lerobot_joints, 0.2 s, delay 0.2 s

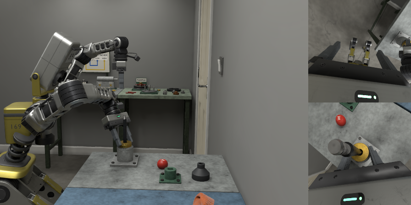R joints 132 45 -118 125 -92 95 123, 406 -247 890, 34 -42 -84, -78 -63 0, 52. L joints 151 15 -123 73 -32 100 -134, 402 89 1088, 0 0 -100, 0 -100 0, 110. Torso joints 224. Base. Camera 360 -1569 1294, 12 98 -18, 99 -12 1
{"right_j1.pos": 132.1, "right_j2.pos": 44.8, "right_j3.pos": -118.2, "right_j4.pos": 125.4, "right_j5.pos": -91.8, "right_j6.pos": 95.1, "right_j7.pos": 123.1, "right_grip.pos": 47, "left_j1.pos": 151.5, "left_j2.pos": 14.9, "left_j3.pos": -122.7, "left_j4.pos": 73.3, "left_j5.pos": -32.2, "left_j6.pos": 100.2, "left_j7.pos": -134.2, "left_grip.pos": 100, "t1.pos": 224.1, "forward.pos": 0.0, "left.pos": 0.0, "turn_left.pos": 0.0}

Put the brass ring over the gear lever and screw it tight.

{"right_j1.pos": 128.3, "right_j2.pos": 31.2, "right_j3.pos": -123.4, "right_j4.pos": 101.5, "right_j5.pos": -71.2, "right_j6.pos": 105.3, "right_j7.pos": 159.0, "right_grip.pos": 42, "left_j1.pos": 151.5, "left_j2.pos": 14.9, "left_j3.pos": -122.7, "left_j4.pos": 73.4, "left_j5.pos": -32.1, "left_j6.pos": 100.2, "left_j7.pos": -134.2, "left_grip.pos": 100, "t1.pos": 224.0, "forward.pos": -0.2, "left.pos": 0.0, "turn_left.pos": 0.0}
